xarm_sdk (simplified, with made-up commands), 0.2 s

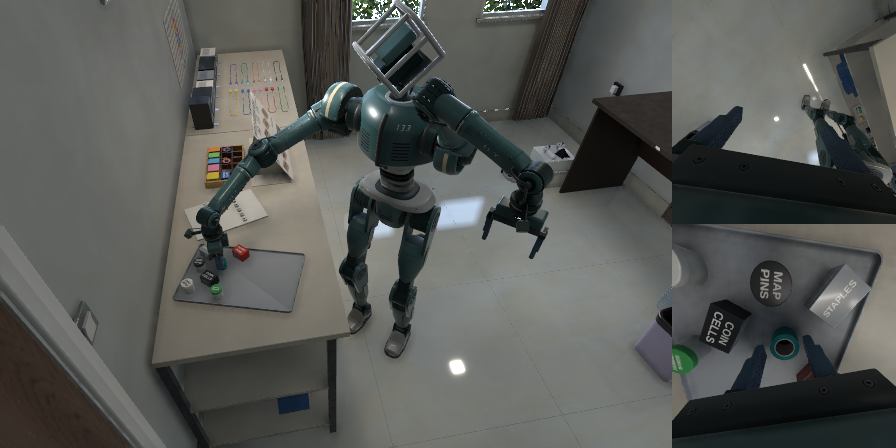R 562 -401 840, 0 1 -100, -68 -73 0, 52. L 313 475 1216, 0 0 -100, 0 -100 0, 110. Base. Camera 1185 533 1984, -61 -41 -68, -56 83 0
right.set_servo_cartesian([562.4, -401.3, 840.2, -179.8, 0.4, -42.9])
right.set_gripper_position(401)
left.set_servo_cartesian([313.4, 474.7, 1216.4, -180.0, 0.0, 0.0])
left.set_gripper_position(850)
base.move(0.0, 0.0, 0.0)

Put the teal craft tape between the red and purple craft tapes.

right.set_servo_cartesian([562.5, -401.2, 840.4, -179.8, 0.4, -42.9])
right.set_gripper_position(108)
left.set_servo_cartesian([313.2, 474.7, 1216.2, -180.0, 0.0, 0.0])
base.move(-0.1, -0.1, 0.0)
